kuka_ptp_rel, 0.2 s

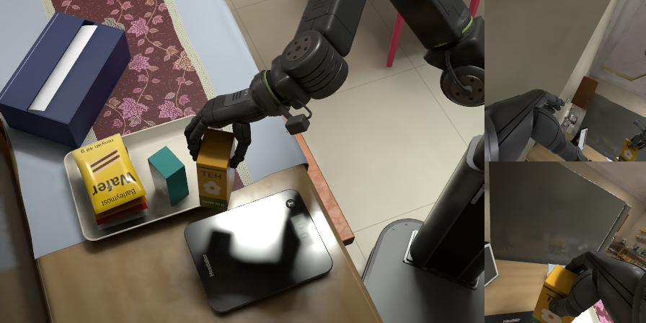R joints 12 135 -7 104 -93 64 -81, 455 -526 237, 41 -6 -91, 24 -96 17, 40, tips 13 11 105, 17 64 105, 3 64 105, -10 63 102, -23 73 92. L joints 45 40 -8 142 -115 55 -89, 401 73 271, 7 -99 -13, -93 -2 -37, 81, tips 13 10 103, 18 -89 104, 3 -89 105, -11 -90 102, -24 -88 86. Torso joints 888. Camera 867 -301 1024, -46 -20 -86, -40 92 0

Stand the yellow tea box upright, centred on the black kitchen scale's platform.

R: PTP_REL {A1 1.02, A2 -4.34, A3 2.59, A4 1.70, A5 -1.37, A6 -0.99, A7 -5.26}
R: GRIP(25.5)
L: PTP_REL {A1 0.06, A2 0.03, A3 0.06, A4 -0.03, A5 0.09, A6 0.02, A7 0.01}
